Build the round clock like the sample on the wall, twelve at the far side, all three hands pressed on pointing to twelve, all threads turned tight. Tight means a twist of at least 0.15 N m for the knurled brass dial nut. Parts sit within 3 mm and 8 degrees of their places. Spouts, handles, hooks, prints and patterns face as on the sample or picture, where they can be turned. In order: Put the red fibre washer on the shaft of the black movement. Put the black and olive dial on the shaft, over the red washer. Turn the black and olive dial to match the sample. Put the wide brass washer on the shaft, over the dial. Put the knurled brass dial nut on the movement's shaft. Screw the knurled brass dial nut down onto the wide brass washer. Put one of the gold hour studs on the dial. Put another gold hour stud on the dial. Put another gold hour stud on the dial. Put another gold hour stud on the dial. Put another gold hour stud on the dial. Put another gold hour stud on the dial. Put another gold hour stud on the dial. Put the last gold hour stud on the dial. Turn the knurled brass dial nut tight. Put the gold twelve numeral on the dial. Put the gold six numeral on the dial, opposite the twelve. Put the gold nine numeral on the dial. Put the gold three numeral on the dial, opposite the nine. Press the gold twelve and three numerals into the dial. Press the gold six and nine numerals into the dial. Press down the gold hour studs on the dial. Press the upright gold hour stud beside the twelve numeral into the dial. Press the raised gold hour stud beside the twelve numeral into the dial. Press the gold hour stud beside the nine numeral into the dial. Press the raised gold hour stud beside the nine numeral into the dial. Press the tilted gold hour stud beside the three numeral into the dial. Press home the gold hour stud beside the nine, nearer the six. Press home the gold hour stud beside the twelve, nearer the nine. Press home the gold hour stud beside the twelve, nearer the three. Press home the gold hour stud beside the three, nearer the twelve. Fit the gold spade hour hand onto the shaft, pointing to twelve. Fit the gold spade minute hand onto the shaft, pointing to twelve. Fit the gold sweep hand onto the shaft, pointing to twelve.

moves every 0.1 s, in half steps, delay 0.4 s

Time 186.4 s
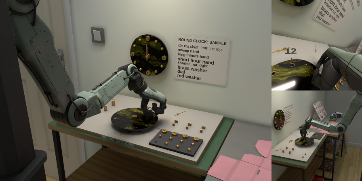C521 R521651554500600500596500527000t523542628i524569631m508553578r486550570e447599469

hold
R501506498t500503499i501497498
R501498498t500501500i500499500
R500496500t500499500i500501500
R500494500
R501490498t500499500i500501500
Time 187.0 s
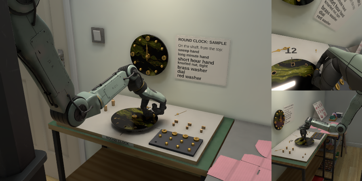C521 R521651554500600500596500527000t523542628i524569631m508553578r486550570e447599469

R501488498t500498500i500502500m500500501r500500501
R500486500t500495500i499506500m500499506r500499505
R499484502t500496500m500500507r500499506
R499488502t500498501m500500507r500499506
R500496500m500500506r500499505
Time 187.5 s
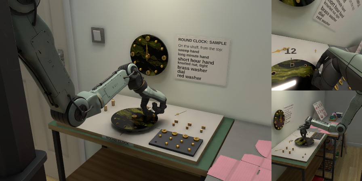C521 R521649554500600500596500527002t522541628i524570631m508553578r486550570e447599469

hold
hold
R504500481m499500501r500500501
R507500460
R511500437m500500501
